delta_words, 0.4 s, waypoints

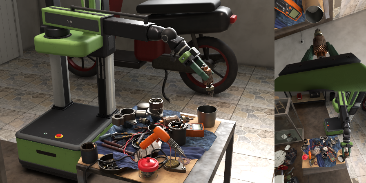R 310 642 1728, 67 64 -37, 49 -1 87, 50. Camera 1435, -1 38 92, 100 2 0

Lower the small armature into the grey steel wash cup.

R left 1 down 89 near 1 tipleft 1 close 10
